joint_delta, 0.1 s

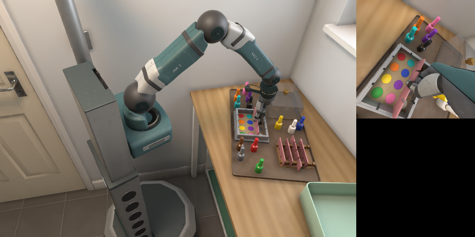R joints 17 42 96 36 -57, 546 -166 62, -38 -41 -83, 67 50 -56, 0, tips 36 53 117, 21 47 120, 5 40 64. Torso joints 668. Base. Camera -179 -677 908, 36 61 -71, 85 -52 -2

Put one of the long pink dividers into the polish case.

R499506501493501500t489502500i500499499m500500500 B500500500
